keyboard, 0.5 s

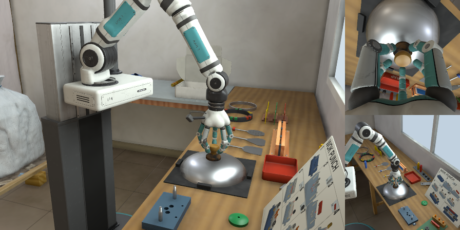R 162 479 1106, 0 100 0, 70 0 71, 57, tips 0 -36 147, 35 -11 147, 22 29 146, -22 30 147, -34 -11 147. Base. Camera 578, 0 31 95, 100 -1 0

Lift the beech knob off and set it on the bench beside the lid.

> d1 e58
